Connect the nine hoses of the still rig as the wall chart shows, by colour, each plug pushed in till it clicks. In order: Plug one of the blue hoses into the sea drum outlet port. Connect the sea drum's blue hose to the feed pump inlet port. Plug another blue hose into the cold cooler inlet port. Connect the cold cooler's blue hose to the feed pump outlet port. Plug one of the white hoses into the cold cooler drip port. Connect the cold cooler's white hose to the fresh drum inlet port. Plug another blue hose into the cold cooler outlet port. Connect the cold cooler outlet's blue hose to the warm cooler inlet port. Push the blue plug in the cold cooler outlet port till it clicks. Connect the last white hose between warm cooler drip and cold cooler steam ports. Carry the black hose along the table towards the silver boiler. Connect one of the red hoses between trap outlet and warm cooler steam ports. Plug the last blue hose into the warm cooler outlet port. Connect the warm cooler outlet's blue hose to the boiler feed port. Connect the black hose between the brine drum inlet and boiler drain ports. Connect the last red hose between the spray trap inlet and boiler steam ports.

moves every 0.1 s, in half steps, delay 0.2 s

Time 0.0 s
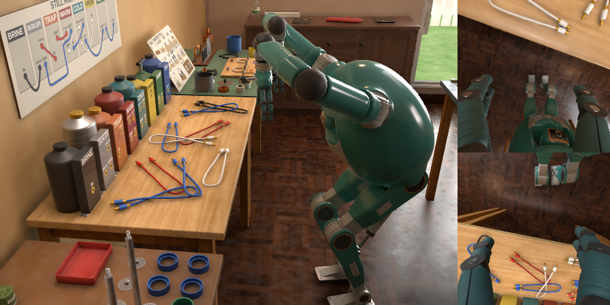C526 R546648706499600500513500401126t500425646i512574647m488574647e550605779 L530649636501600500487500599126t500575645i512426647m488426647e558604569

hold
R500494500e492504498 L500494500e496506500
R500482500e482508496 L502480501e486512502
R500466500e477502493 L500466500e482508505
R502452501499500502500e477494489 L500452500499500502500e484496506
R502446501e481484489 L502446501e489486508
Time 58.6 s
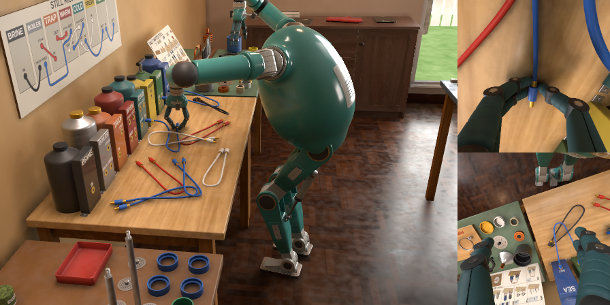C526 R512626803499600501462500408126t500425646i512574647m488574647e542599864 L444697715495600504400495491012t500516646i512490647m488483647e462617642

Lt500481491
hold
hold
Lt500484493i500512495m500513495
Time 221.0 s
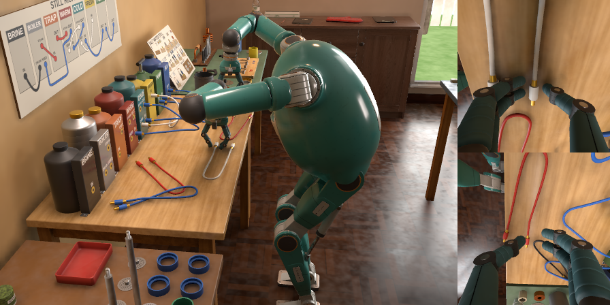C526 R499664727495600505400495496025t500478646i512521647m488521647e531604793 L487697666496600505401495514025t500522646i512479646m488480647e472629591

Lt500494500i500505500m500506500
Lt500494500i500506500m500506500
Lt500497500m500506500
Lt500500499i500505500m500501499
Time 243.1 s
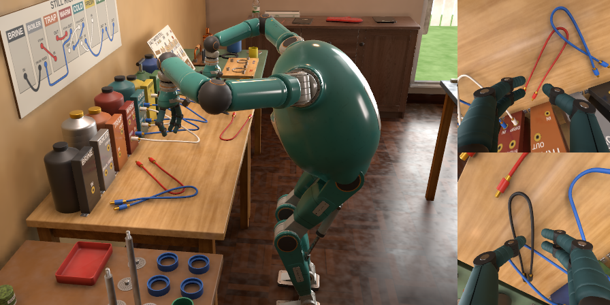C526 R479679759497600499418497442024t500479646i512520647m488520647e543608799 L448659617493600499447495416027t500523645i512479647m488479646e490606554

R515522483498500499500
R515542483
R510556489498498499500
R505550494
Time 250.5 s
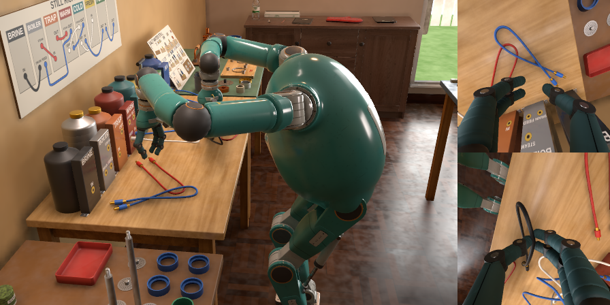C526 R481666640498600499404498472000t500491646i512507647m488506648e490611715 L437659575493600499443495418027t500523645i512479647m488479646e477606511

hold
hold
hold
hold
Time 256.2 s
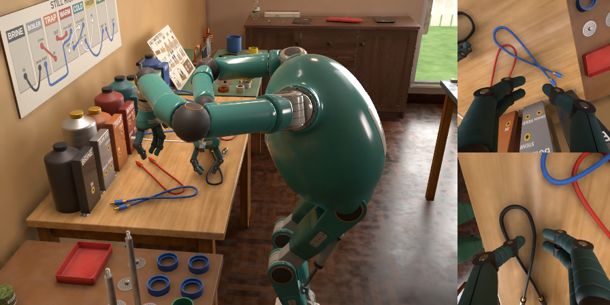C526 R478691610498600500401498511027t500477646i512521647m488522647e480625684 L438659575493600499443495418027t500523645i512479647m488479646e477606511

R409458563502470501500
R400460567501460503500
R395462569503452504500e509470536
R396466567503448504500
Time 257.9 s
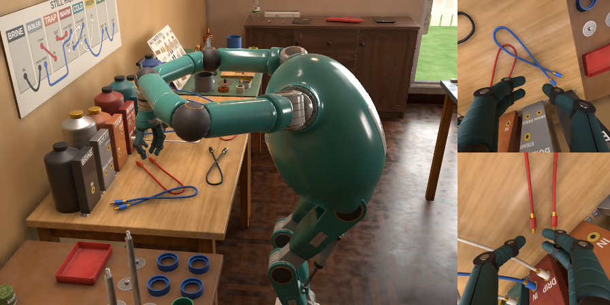C526 R425680641493600501417495444026t500478646i512521647m488521647e481619694 L438659575493600499443495418027t500523645i512479647m488479646e477606511

R509548482500496500500
R506554487
R503552495500498500500
R501540498
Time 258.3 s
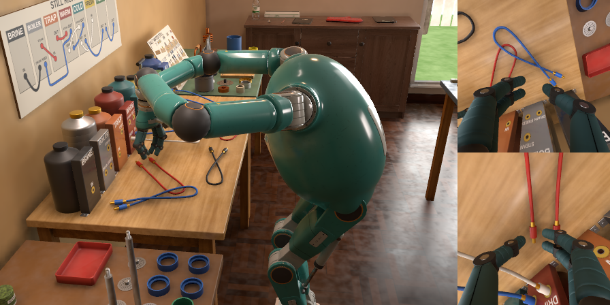C526 R427689637493600501419495442026t500478646i512521647m488521647e481624692 L438659575493600499443495418027t500523645i512479647m488479646e477606511

R500526500
R500512500
R500506500
hold
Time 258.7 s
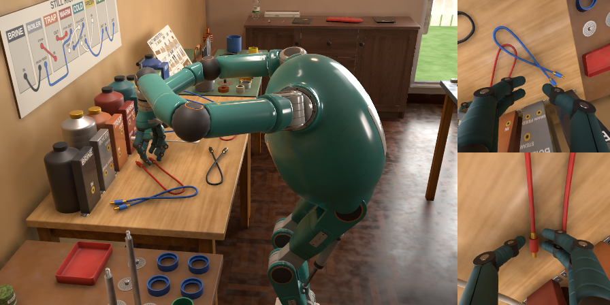C526 R427696637493600501419495441026t500478646i512521647m488521647e481627691 L438659575493600499443495418027t500523645i512479647m488479646e477606511

Rt500499500
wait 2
Rt500504500i500495500m500495500
hold
Ri500495500m500494500
Rt500505500i500495500m500494500
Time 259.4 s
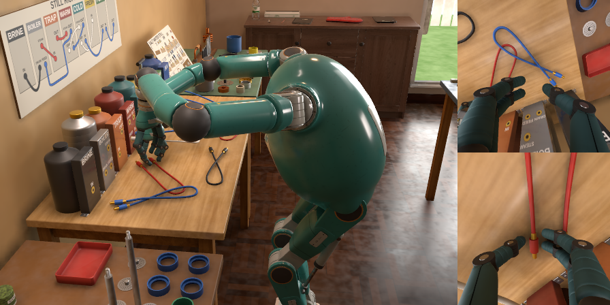C526 R428696637493600501419495441021t500480645i512518647m488518647e481627691 L438659575493600499443495418027t500523645i512479647m488479646e477606511

Ri500495500m500494500
Rt500505500i500495500m500494500
Rt500502500i500495500m500499500
Rt500499500i500495500
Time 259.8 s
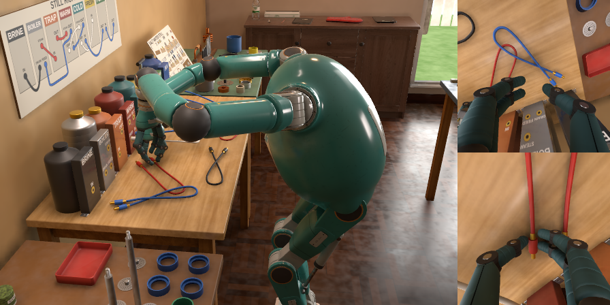C526 R428696637493600501419495441013t500483645i512514647m488513647e481627691 L438659575493600499443495418027t500523645i512479647m488479646e477606511

Rt500499500i500495500
Ri500494500m500499499
Rt500507498i500495498m500493498
Rt500515494i500490495m500488495
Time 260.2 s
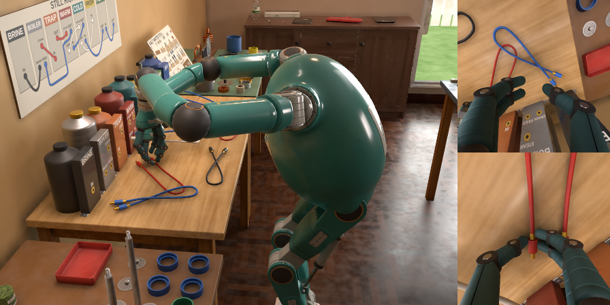C526 R427696637493600501419495441011t500482646i512509647m488513647e481627691 L438659575493600499443495418027t500523645i512479647m488479646e477606511

Rt500521491i500486492m500483493
hold
hold
hold
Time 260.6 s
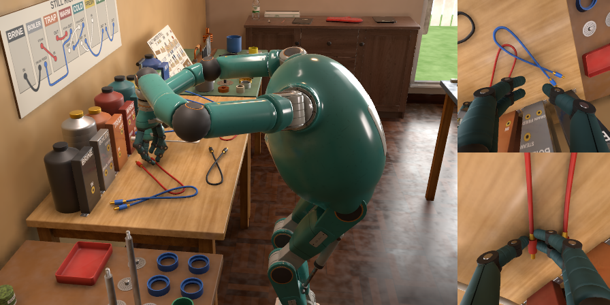C526 R427697637493600501419495441008t500484645i512508646m488511647e481627691 L438659575493600499443495418027t500523645i512479647m488479646e477606511

R500488500t500524488i500483491m500481491
R505472503500502500500t500525487i500482490m500480490
R519456511500514500500t500525487
R538448523500530500500 L499500502
R559458533500544500500e516468559 L496506513
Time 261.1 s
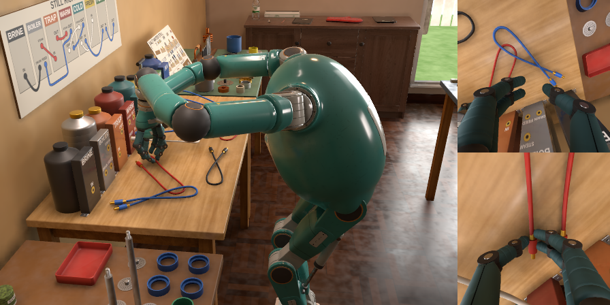C526 R429693638493600501418495443007t500485645i512508646m488511647e481625694 L437659575493600499443495418027t500523645i512479647m488479646e477606511

R575476537501556498500e520474563 L490514529500502500500
R586488533501560498500 L481526553500508500500
R590496526499558497500 L474536576500512500500
R589498514499556497500 L467542595500518500500
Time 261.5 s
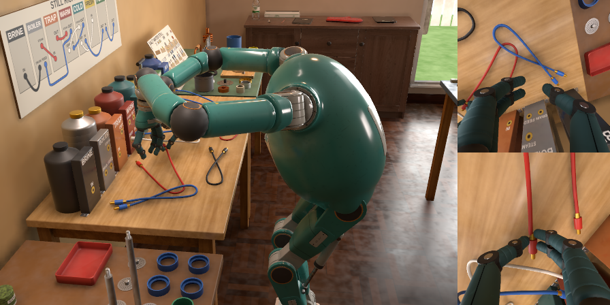C526 R440685644493600503405494470007t500485645i512508646m488511647e484620704 L436660578493600499443495418027t500523645i512479647m488479646e475607513

R584502506502554496500 L462546604500522500500
R570502498502546496500 L462548606499524502500
R551502496499536497500 L462548604499524502500e469524600
R535500497501524498500e503496504 L463546602501522503500e477522602
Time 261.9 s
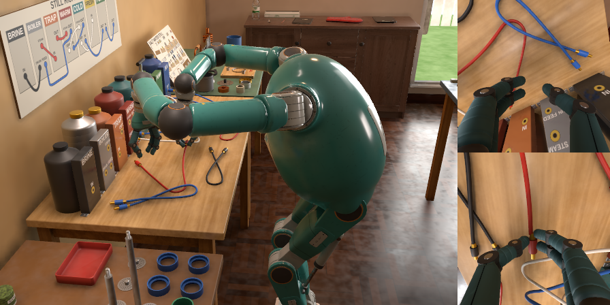C526 R461685647495600506402494517007t500485645i512508646m488511647e489619714 L428670601494600500431496428027t500523645i512479647m488479646e463616536

R522500500501514498500e502494501 L465542594501520503500e486524598
R512500499500508500500 L471536577502516501500
L479528557500510500500
R501500498 L486516538
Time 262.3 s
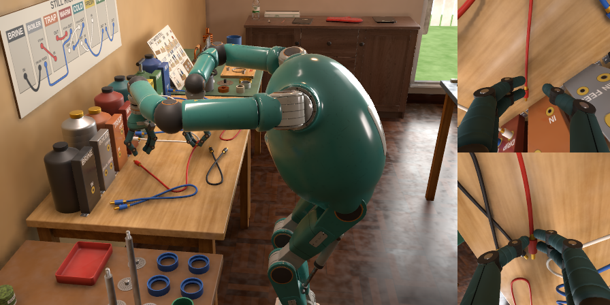C526 R468685647497600507406495533007t500485645i512508646m488511647e489619715 L420680623494600501420495440027t500523645i512479647m488479646e459621558

L490510524501502503500
L494506513
hold
hold
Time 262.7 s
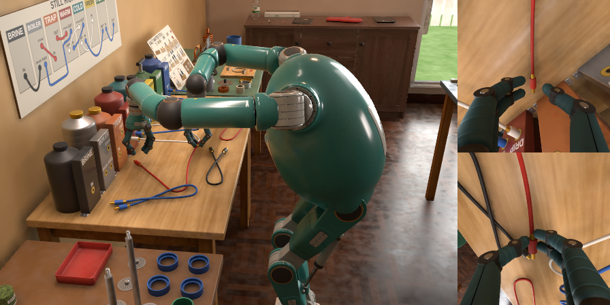C526 R469685647497600507406495534007t500485645i512508646m488511647e489619715 L418684630493600501418495443027t500523645i512479647m488479646e459622565

L500500500
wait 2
L496512503500498500500
L495526506500494500500
L495542506500490500500
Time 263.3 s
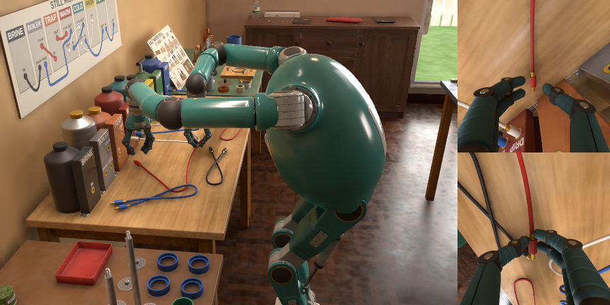C526 R469685647497600507406495533007t500485645i512508646m488511647e489619715 L417684631493600501418495442027t500523645i512479647m488479646e459623566

L496550503500488500500
L500544500
L500530500
L498516499
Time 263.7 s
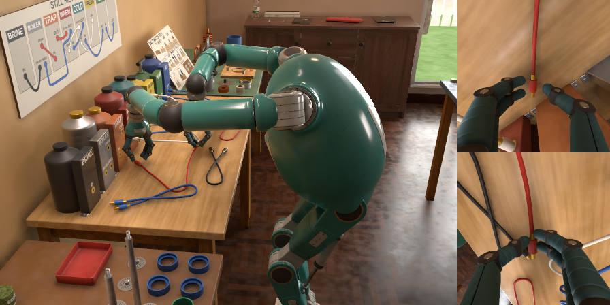C526 R469685647497600507406495533007t500485645i512508646m488511647e489619715 L416694632493600501423495437027t500523645i512479647m488479646e460628568

L500508500
hold
hold
hold
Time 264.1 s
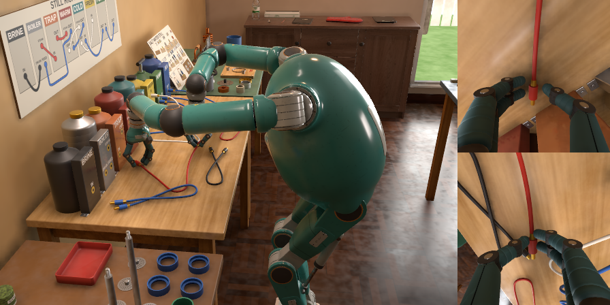C526 R469685647497600507406495533007t500485645i512508646m488511647e489619715 L416697632493600501423495437027t500523645i512479646m488479646e460630568

hold
L500504500
L500506500
L500500500
Li500498501
hold
hold
Li500498501
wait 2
L500502500t500496500i500504500m500504500
L500504500i500505500
Lt500496500m500504500
Lt500496500i500505500m500504500
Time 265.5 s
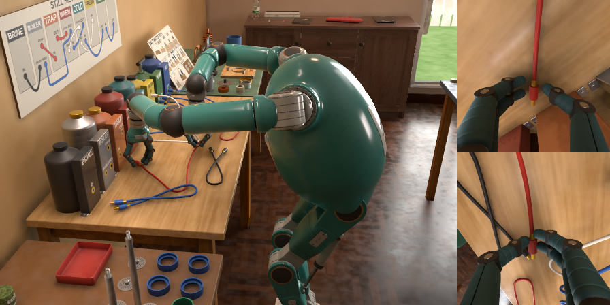C526 R469685646497600507406495533007t500485645i512508646m488511647e489619715 L416697632493600501423495437025t500522645i512480647m488479646e460630569

Lt500496500i500505500m500504500
Lt500496500m500504500
Lt500496500i500504500m500504500
Lt500501500i500504500m500499500
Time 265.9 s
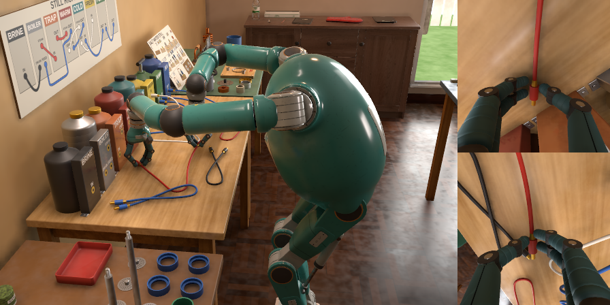C526 R469685647497600507406495533007t500485645i512508646m488511647e489619715 L416697632493600501423495437014t500516645i512486646m488485646e460630569

Lt500501500i500504500m500499500
Lt500499500i500499500m500501500
Lt500491497i500503498m500506498
Lt500484494i500509496m500512496
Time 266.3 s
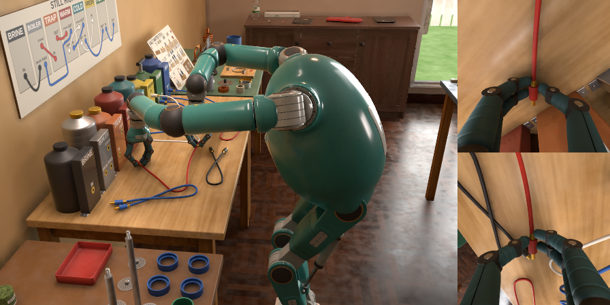C526 R469685647497600507406495533007t500485645i512508646m488511647e489619715 L417697632493600501423495437012t500516646i512489646m488485647e460630569

Lt500480491i500514494m500516494
Lt500482491m500515494
hold
Lm500515494
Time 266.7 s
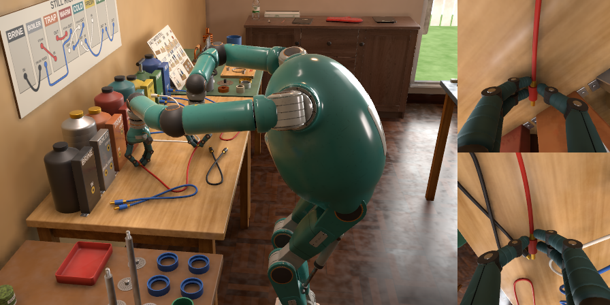C526 R469685647497600507406495533007t500485645i512508646m488511647e489619715 L416697632493600501423495437008t500513645i512489646m488486646e460630568

R499498502 L500498500t500480490i500516494m500517493
R499490506500494500500 L500488500t500477487i500518492m500520491
R500476513500486500500 L504472500500496500500t500476487
R499456529500476500500 L521452499500486500500i500519491
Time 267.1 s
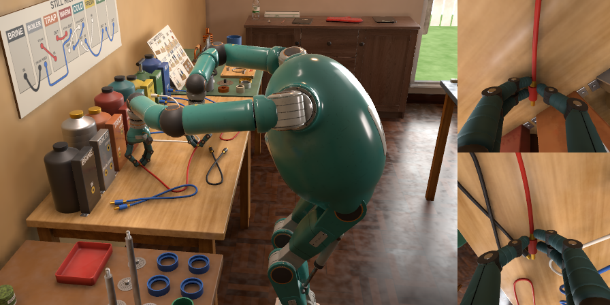C526 R469685647497600507406495533007t500485645i512508646m488511647e489619715 L416697632493600501423495437008t500513645i512489646m488486646e460630568

R497440543500462500500 L532436498501474498500
R490434557500450500500 L528424502502454496500
R483436567500440500500 L515418510503438495500
R475442570500438500500 L503424517503438495500
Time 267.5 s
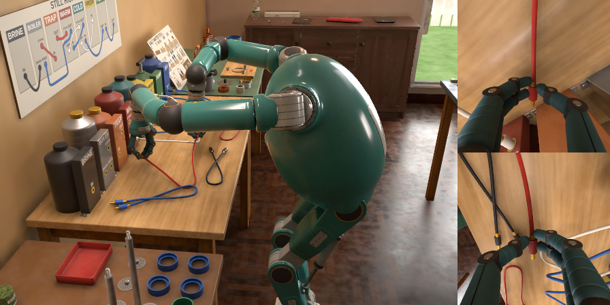C526 R468674654495600506401495510007t500485645i512508646m488511647e495612723 L421685631494600500433496426007t500512644i512489646m488487646e459623565

R470448570500436500500 L493434519503444495500e502460532
R462454564500436500500 L489450517502458496500
R452458561499434502500e527482522 L487462514501470498500
R445468553499436502500 L485484508501482498500
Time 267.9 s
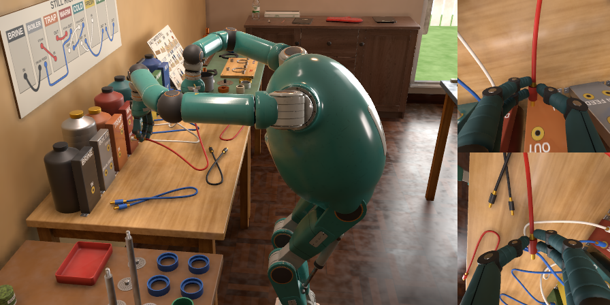C526 R462661669494600503407495463007t500485645i512508646m488511647e504607733 L421669635497600500472499404007t500512644i512489646m488487646e460615571

R442474545500442500500 L485498504500490500500
R449480535502454501500 L490504502500496500500
R460484527502464501500 L495502502500498500500
R473490518502476501500
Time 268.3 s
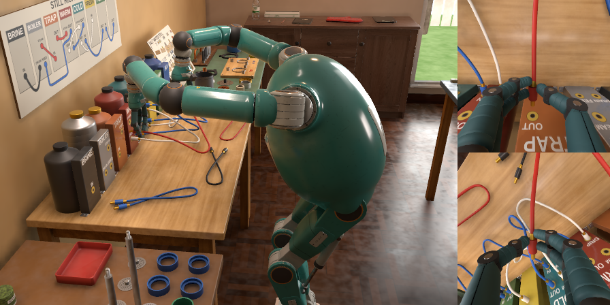C526 R450654681493600499432495427007t500485645i512508646m488511647e506606734 L418666636498600500484500401007t500512644i512489646m488487646e460614574

R484496510499486502500
R491498505499492502500
hold
hold
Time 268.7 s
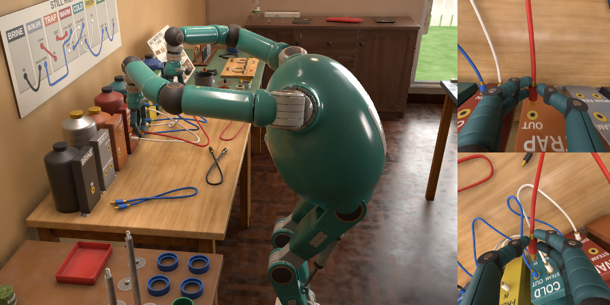C526 R445652684493600498445495417007t500485645i512508646m488511647e505606733 L418666637498600500485500401007t500512644i512489646m488487646e460614575

R500500500
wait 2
L491500500501500498500
L484500501500500496500
L479500503
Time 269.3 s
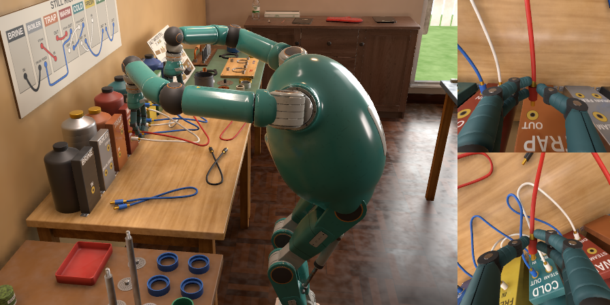C526 R445652684493600498446494416007t500485645i512508646m488511647e505606733 L418666636498600500484500401007t500512644i512489646m488487646e460614575

L479500503
L481498502
L484500501
L486500502
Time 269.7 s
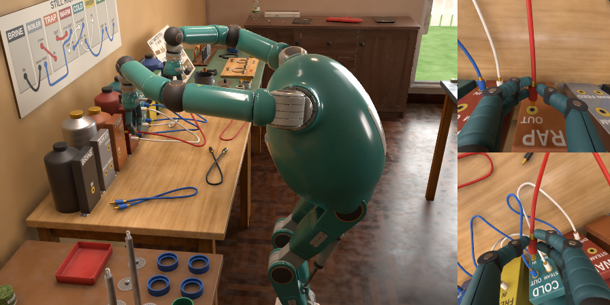C526 R445652684493600498446494416007t500485645i512508646m488511647e505606733 L413666637500600500484500401007t500512644i512489646m488487646e462614581

L488500501
L493500501
hold
hold
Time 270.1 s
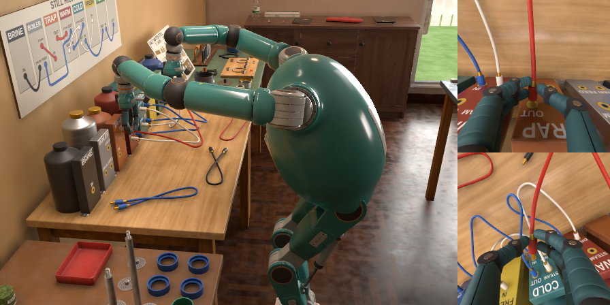C526 R445652684493600498446494416007t500485645i512508646m488511647e505606733 L411666637500600500484500401007t500512644i512489646m488486646e463614584

hold
L494500499500500504500t500473484i500522489m500523489
L489500499502500510500t500470481i500524487m500526487
L487500500502498510500t500469481i500525487
L485498499502498510500m500527487
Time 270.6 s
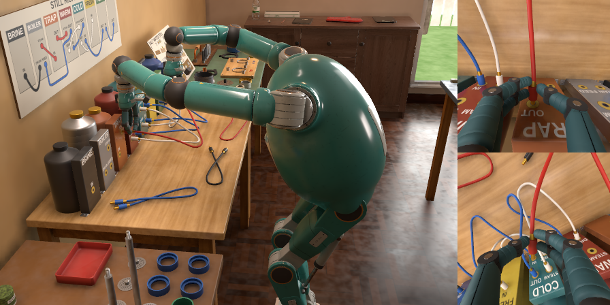C526 R445652684493600498446494416007t500485645i512508646m488511647e505606733 L410666638498600500484500401007t500512644i512489646m488487646e462614583

L484498501
L482498500
L478498500
L476498499
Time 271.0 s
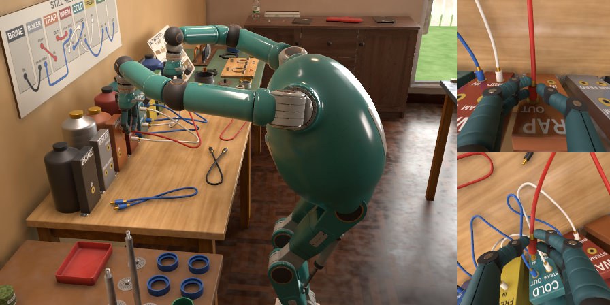C526 R445652684493600498446494416007t500485645i512508646m488511647e505606733 L409666638494600501484500401006t500512644i512490646m488487647e462614582

hold
L485498499
hold
hold
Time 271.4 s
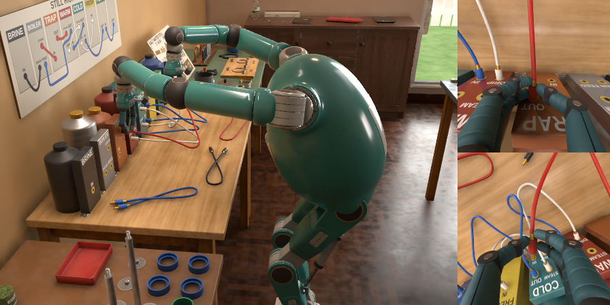C526 R445652684492600498446494416007t500485645i512508646m488511647e505606733 L408666638494600501484500401006t500512644i512490646m488487647e463614584

L491498500t500470481i500524487m500526486
L496498498t500479488i500515492m500518491
L496498498t500497497i500500498m500503497
L496498498t500509501i500490501m500493500
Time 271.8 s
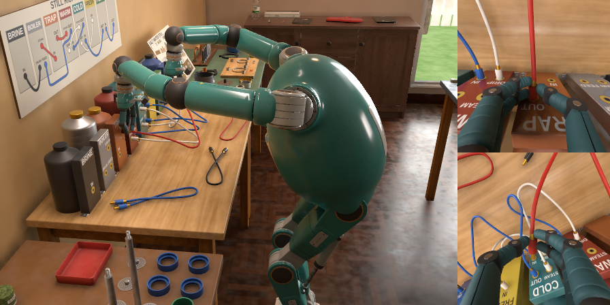C526 R445652684493600498446494416007t500485645i512508646m488511647e505606733 L408666638494600501484500401006t500512644i512490646m488487647e462614583

Lt500511501i500489501m500492500
Lt500512502i500489501m500492500
Lt500506501i500495500m500495500
Lt500501500i500499500m500499500
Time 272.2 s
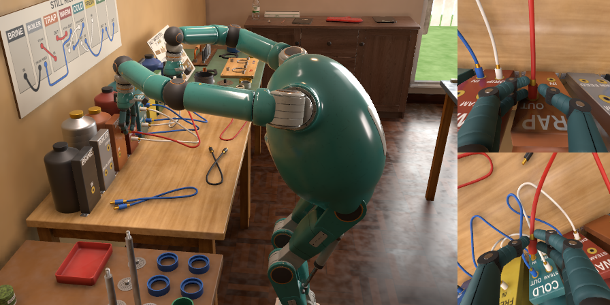C526 R445652684493600498446494416007t500485645i512508646m488511647e505606734 L407666638493600501485500401021t500520645i512481646m488481646e462614582

L502498501
L503486499
L505470498t500499500
L519458494500498500500
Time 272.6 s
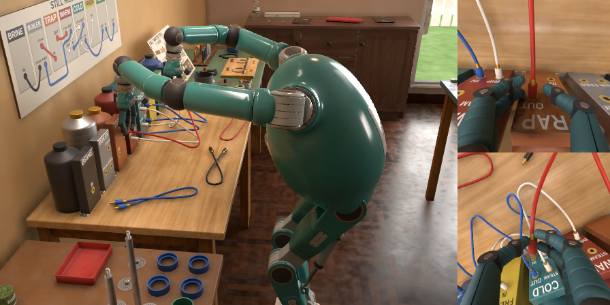C526 R445652684493600498446494416007t500485645i512508646m488511647e505606733 L408666638493600501485500401027t500523645i512479646m488478646e462613582

L531454482500496500500
L526478452498494499500e488486429
L513508424498492499500e488500412
L502530401498488499500e491516400
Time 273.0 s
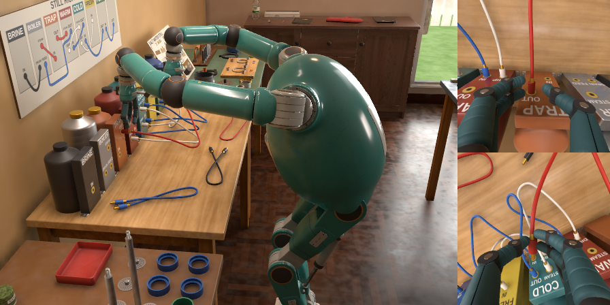C526 R445652684493600498446494416007t500485645i512508646m488511647e505606734 L412657634492600501487500401026t500522645i512479646m488479646e460609572

R496500498500498500500 L495540391499486497500e498520399
R490506488501496498500 L495548388497484496500
R479512474501494498500 L492548389496484498500
R461520452503482499500 L490548388496484498500
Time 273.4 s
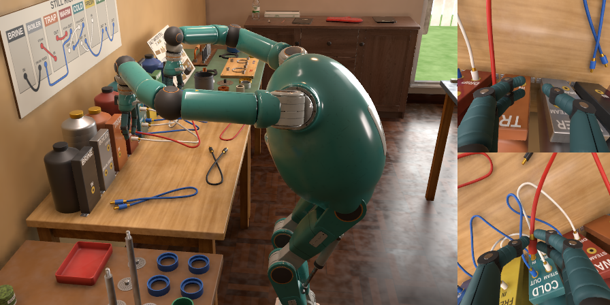C526 R444652684493600498446494416007t500485645i512508646m488511647e504606732 L412664612493600499496499400026t500522645i512479646m488479646e460614550

R445528435504468500500 L489548390496484498500
R435534424504458500500 L490548393496486498500
R432536420504452500500e442514409 L491544400499488497500e521510439
R442532432504460500500e453510415 L493536419498492499500
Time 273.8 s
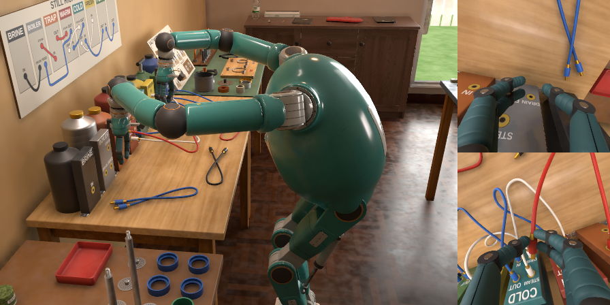C526 R435658672494600499462497408007t500485645i512508646m488511647e492610719 L411675588494600495508496400026t500522645i512479646m488479646e464619533

R453524450504472502500e468510433 L494526439498494499500
R466520474501482503500 L496518462
R476514490501490503500 L496510476500498500500
R486508497 L499504488
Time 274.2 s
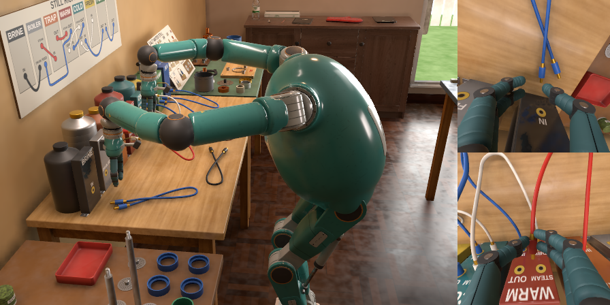C526 R423664659495600501488500401007t500485645i512508646m488511647e484612703 L409682571496600494514495401026t500522645i512479646m488479646e467620524

R494504499 L501502494
hold
hold
hold
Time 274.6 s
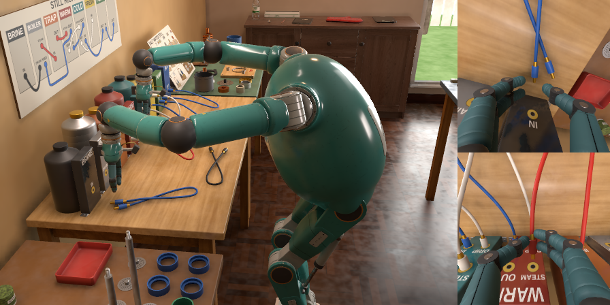C526 R420666658494600501491501400007t500485645i512508646m488511647e484613702 L409683569495600494515495401026t500522645i512479646m488479646e468620523

R490498502498500495500
R483498503498502490500
R477500502498502490500
R474500503
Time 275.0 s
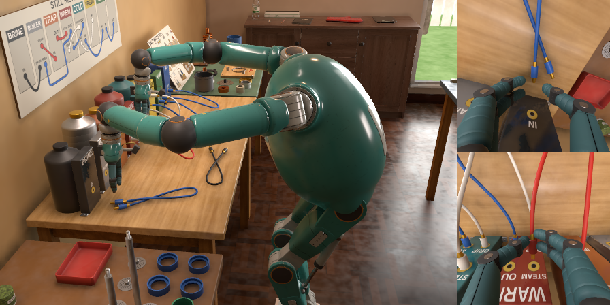C526 R418666659498600500490500400007t500485645i512508646m488511647e483613698 L409683569496600494515495401026t500522645i512479646m488479646e468620523

R479500503499500497500
R483500503 L500500500
R486500502
R490498502
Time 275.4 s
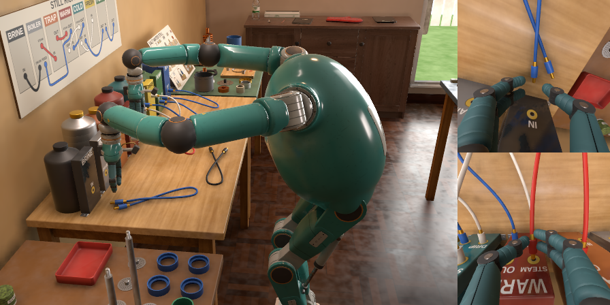C526 R414666660501600499490499401007t500485645i512508646m488511647e481613691 L409683569496600494515495401026t500522645i512479646m488479646e468620523

R492500503
hold
hold
hold
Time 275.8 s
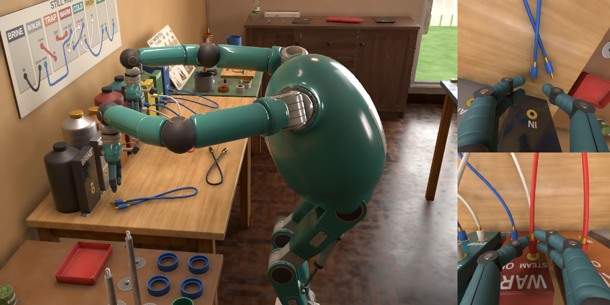C526 R413666660501600499490500401007t500485645i512508646m488511647e480613688 L409683569495600494515495401026t500522645i512479646m488479646e468620523

R492500503501502507500t500531482i500477487m500475486
R490500502501502512500t500532481i500475486m500473486
R489500504501502512500
R488498503501502512500
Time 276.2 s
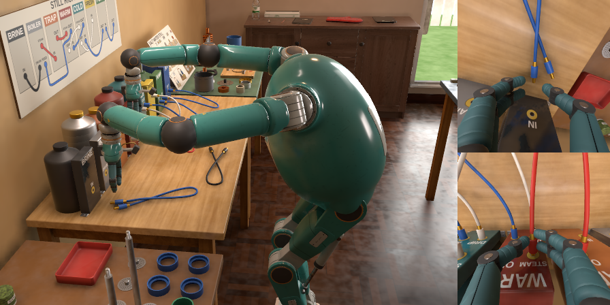C526 R412666660497600500489500401007t500485645i512508646m488511647e481613691 L409683569496600494515495401026t500522645i512479646m488479646e468620523

R483498503
R480498504
R478498505
R478498505
